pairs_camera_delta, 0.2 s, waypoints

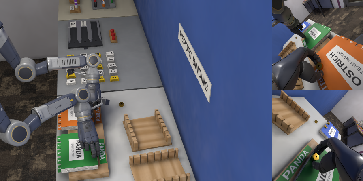R -176 248 1722, 1 81 58, 33 55 -77, 28, tips 14 26 124, 24 69 126, 7 69 126, -10 42 57, -22 41 52. L -212 99 1932, 1 82 58, 1 -58 82, 28, tips 15 -26 124, 24 -69 125, 6 -69 125, -10 -43 56, -22 -42 51. Base. Camera 2135, 0 -81 -58

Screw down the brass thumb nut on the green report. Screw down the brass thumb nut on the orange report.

R: position x=+0 y=-1 z=-3 rotation rx=-0.5 ry=-40.8 rz=-28.8 grip=+2 thumb thumb_x=+0 thumb_y=+0 thumb_z=+0 index index_x=+0 index_y=+1 index_z=+0 middle middle_x=+0 middle_y=-1 middle_z=+0 ring ring_x=+0 ring_y=-2 ring_z=+5 little little_x=+1 little_y=-1 little_z=+4 | L: position x=-1 y=-2 z=-3 rotation rx=-0.2 ry=-40.7 rz=-28.9 grip=+2 thumb thumb_x=+0 thumb_y=+1 thumb_z=+0 index index_x=+0 index_y=+0 index_z=+0 middle middle_x=+0 middle_y=+0 middle_z=+0 ring ring_x=+0 ring_y=+2 ring_z=+8 little little_x=+1 little_y=+2 little_z=+6 | base forward=+0 left=+0 turn_left=+0.0
